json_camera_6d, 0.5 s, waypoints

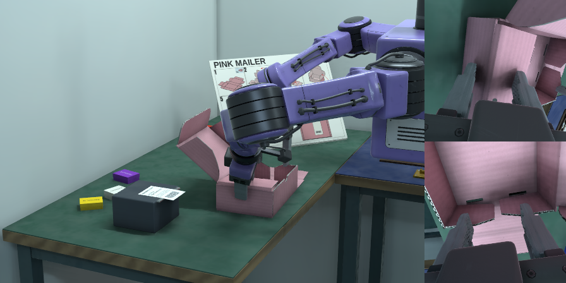R 157 47 1844, 0 96 28, -93 -10 35, 62. L 76 102 1668, 2 61 79, 31 -76 57, 48. Base. Camera 632, -1 -96 -28
{"right": {"position": [0.157, 0.047, 1.844], "rotation": [-0.366, 0.265, -0.892, -0.931, -0.104, 0.351], "gripper": 0.062}, "left": {"position": [0.076, 0.102, 1.668], "rotation": [-0.951, -0.235, 0.201, 0.309, -0.759, 0.573], "gripper": 0.048}, "base": [0.000, 0.000, 0.000]}

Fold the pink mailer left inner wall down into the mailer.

{"right": {"position": [0.158, 0.059, 1.850], "rotation": [-0.369, 0.260, -0.892, -0.929, -0.098, 0.356], "gripper": 0.064}, "left": {"position": [0.068, 0.122, 1.678], "rotation": [-0.865, -0.497, 0.067, 0.360, -0.523, 0.772], "gripper": 0.036}, "base": [0.000, 0.000, 0.000]}
